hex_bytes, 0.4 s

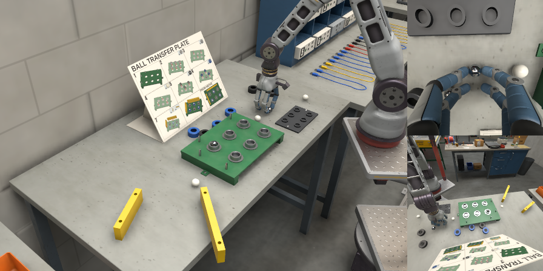R 262 871 1420, 0 100 0, -62 0 -78, 23, tips 18 -19 147, 18 20 147, -18 18 146, -18 -17 146. Base. Camera 892, 1 58 81, 100 -1 0

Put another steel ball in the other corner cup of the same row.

800800800800800800F5B8008987C38007207A98007587B08008C17B0800800800
